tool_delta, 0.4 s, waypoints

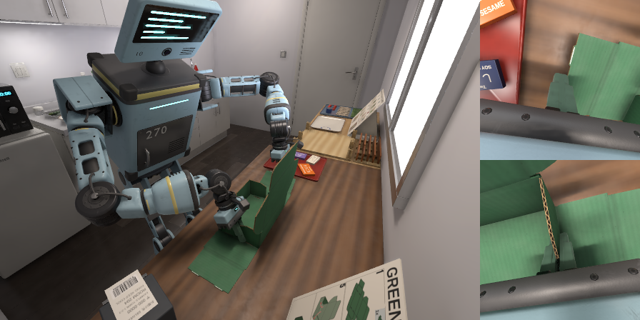R 12 565 490, 38 89 -24, -52 -1 -85, 3. L 196 533 839, 15 99 -6, -51 2 -86, 0. Base. Camera 586, 0 49 87, 100 0 0

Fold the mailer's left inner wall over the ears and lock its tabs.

R495501509499500499497 L495489541500500500500 B500500500
